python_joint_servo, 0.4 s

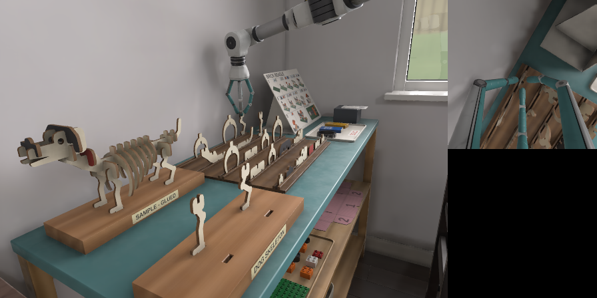R joints 77 68 -95 27 -87 71 -10, 462 -820 116, -3 -19 -98, -87 49 -7, 23, tips 0 -17 199, 15 9 200, -16 9 200. Torso joints 458. Base. Camera 471 459 342, 6 -95 -29, -100 -4 -5
arm.servo_j([1.349, 1.188, -1.663, 0.468, -1.514, 1.247, -0.173])
arm.gripper.move(0.023)
arm.move_thumb(0.000, -0.017, 0.199)
arm.move_index(0.015, 0.009, 0.200)
arm.move_middle(-0.016, 0.009, 0.200)
torso.move(0.458)
base.move(0.000, 0.000, 0.000)

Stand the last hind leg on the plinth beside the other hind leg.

arm.servo_j([1.319, 1.165, -1.656, 0.430, -1.494, 1.230, -0.190])
arm.move_index(0.016, 0.009, 0.200)
arm.move_middle(-0.016, 0.010, 0.200)
